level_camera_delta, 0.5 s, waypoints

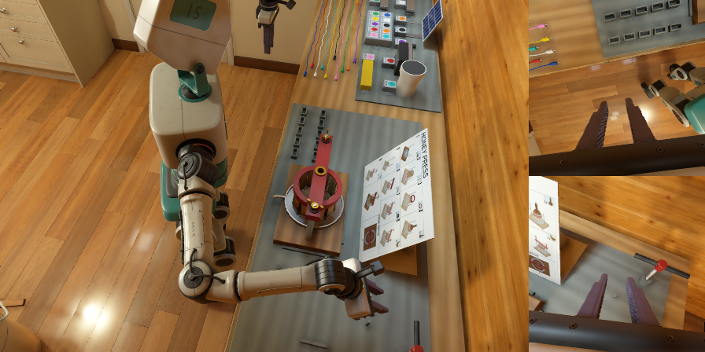R 302 958 290, 62 78 3, 6 0 -100, 36. L 17 861 1249, 0 100 1, -27 1 -96, 34. Base. Camera 1178, 0 81 59, 100 0 0

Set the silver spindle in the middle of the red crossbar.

R544529419499529494500 L500500500 B500500500
